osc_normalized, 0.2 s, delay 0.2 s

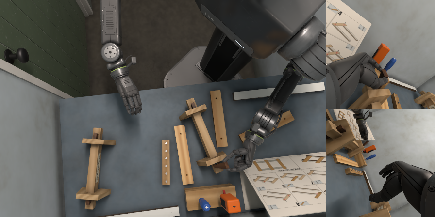R 451 -81 151, 50 50 -71, 1 81 58, 58, tips 13 4 105, 18 75 106, 4 75 105, -11 75 102, -23 75 92. L 366 303 175, 89 -40 -23, -42 -91 -1, 8, tips 13 -25 104, 13 -54 105, 5 -37 53, -8 -36 47, -18 -35 43. Base. Camera 474 100 1062, -10 -10 -99, -70 71 0

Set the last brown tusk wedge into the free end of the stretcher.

[0.000, 0.000, 0.000, 0.000, 0.000, 0.000, -0.44, 0.000, 0.000, 0.000, 0.000, 0.000, 0.000, 0.000, 0.000, 0.000, 0.000, 0.000, 0.000, 0.000, 0.000, 0.000, -0.022, 0.014, -0.020, 0.000, 0.000, 0.000, 1.00, 0.000, 0.000, 0.000, 0.000, 0.000, 0.000, 0.000, 0.000, 0.000, 0.000, 0.000, 0.000, 0.000, 0.000, 0.000, 0.000, 0.000, 0.000]
